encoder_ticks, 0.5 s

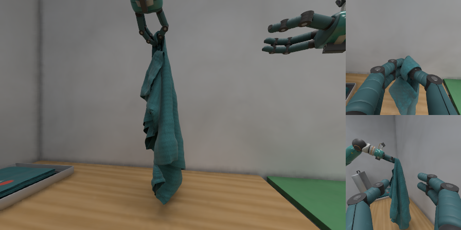R joints 25 60 31 108 118 -51 61, 460 -345 526, 66 73 19, 74 -67 0, 60, tips 0 -39 145, 12 38 147, -12 38 147. L joints 124 36 -71 67 -110 63 -43, 641 -49 592, 86 -29 -43, -33 -94 -2, 0, tips 0 11 146, 12 -5 148, -12 -6 148. Torso joints 487. Base. Head -12 0. Camera 196 -18 318, 98 -21 0, -21 -98 0
2330,2729,2404,3274,3386,1462,2747,60,0,-39,145,12,38,147,-12,38,147,3461,2462,1242,2814,793,2766,1564,0,0,11,146,12,-5,148,-12,-6,148,487,0,0,2048,1912,2047

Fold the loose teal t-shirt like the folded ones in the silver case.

2330,2730,2404,3274,3386,1463,2748,60,0,-39,145,12,38,146,-12,39,147,3523,2369,1174,2731,712,2902,1742,0,0,-21,126,12,23,132,-12,20,133,488,0,0,2048,1913,2048
